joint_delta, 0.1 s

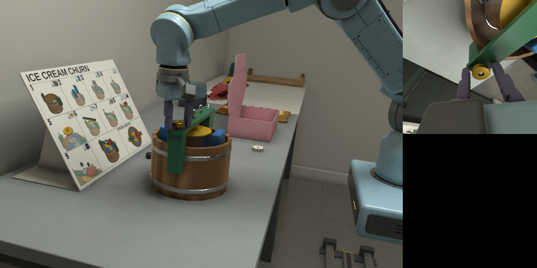R joints -43 46 -29 74 0 77 28, 602 283 191, 0 0 -100, -60 -80 0, 38. Torso joints 516. Base. Camera 320 1040 407, 26 -92 -28, -95 -29 7

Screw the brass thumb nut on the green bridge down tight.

R532478580515443476277500 B500500500
